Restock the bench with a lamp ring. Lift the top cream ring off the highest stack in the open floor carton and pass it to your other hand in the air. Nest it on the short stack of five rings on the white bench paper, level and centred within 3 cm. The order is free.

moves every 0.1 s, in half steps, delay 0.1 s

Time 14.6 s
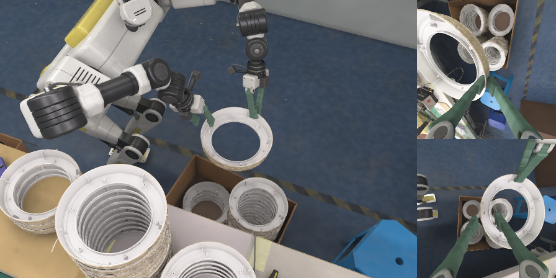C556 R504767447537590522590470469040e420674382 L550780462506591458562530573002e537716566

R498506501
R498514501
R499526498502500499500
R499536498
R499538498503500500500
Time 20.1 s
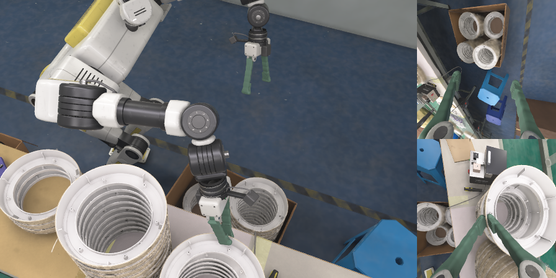C556 R517739331521590462466470411002e433674386 L551765484506590457562530572124e537707588

R497508502497500500500
R495518504496500501500
R494522505
R496522505497500500500
R497518502
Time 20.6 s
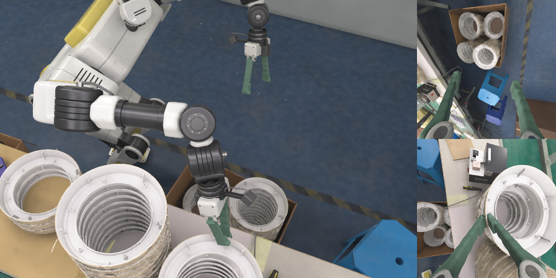C556 R516743332520589460466468411002e430675384 L551765484506590457562530572124e537707588

R497514502
R498510501
R500510500
R500512500
R500510500
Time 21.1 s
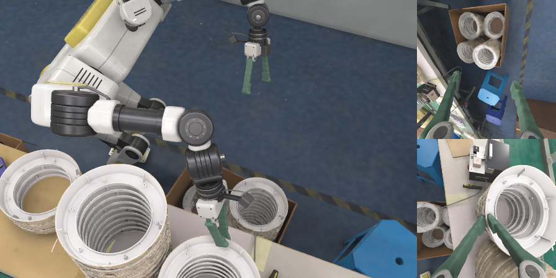C556 R516747333521589460466468411002e429676383 L551765484506590457562530572124e537707588

R500506500
hold
hold
R500498500
R500498500500500500524
hold
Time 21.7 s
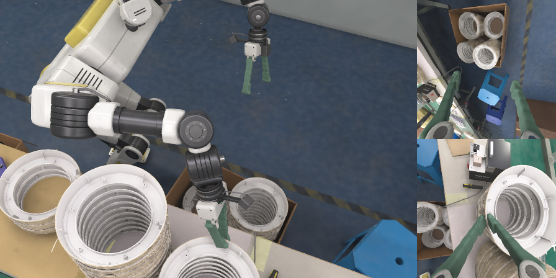C556 R516748333521589460466468411002e429677382 L551765484506590457562530572124e537707588

R500498500
hold
R500498500
R500490500
R500480503
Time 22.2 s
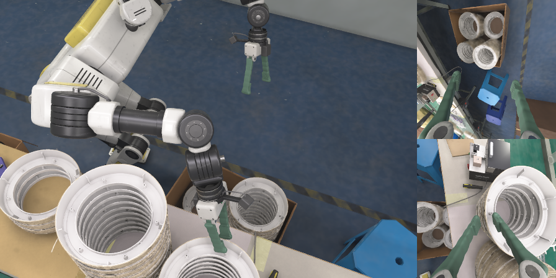C556 R516747332521589460466468411030e429676383 L551765484506590457562530572124e537707588

R498464507
R496452515500500500530
R491454542
R485464568500500500540
R481478586498500501540
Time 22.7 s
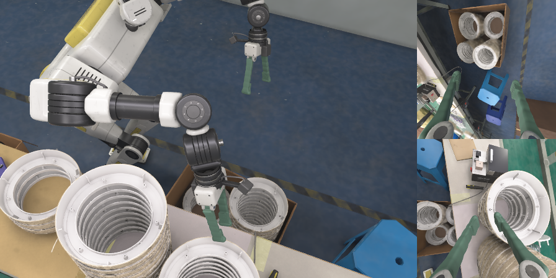C556 R514736341521589460466468411052e426670388 L551765484505590457562530572124e537707588

R480488591501500502540
R480492591501500502540
R480492587501500502540e483484515
R481492576501500502529e490492507
R488494561e496496505
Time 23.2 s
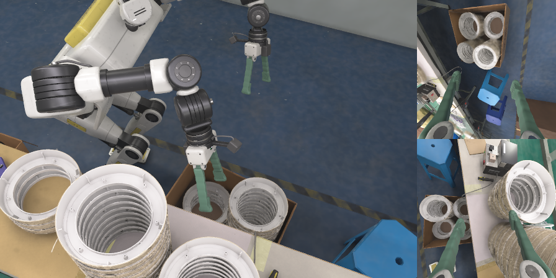C556 R508733365521589459467467412123e421665392 L551765484505590457562530572124e537707588

R491498542e500496503
R495500526
R498500514
hold
hold
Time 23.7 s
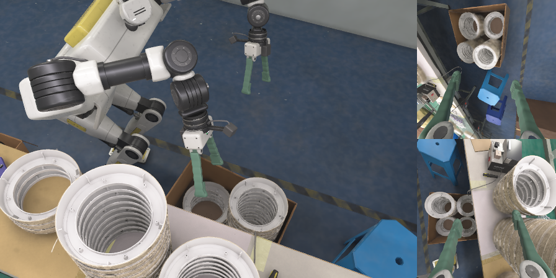C556 R507733372521589460467467411124e420664393 L551765484506590457562530572124e537707588

hold
hold
hold
hold
hold
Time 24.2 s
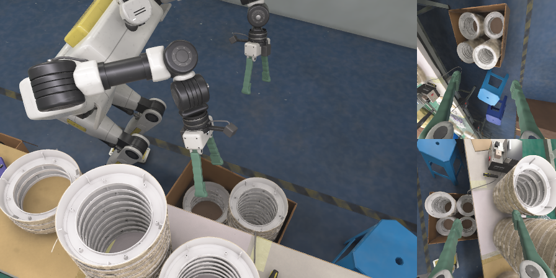C556 R507733372520589460467468411124e420664393 L551765484506590457562530572124e537707588

hold
hold
hold
hold
hold
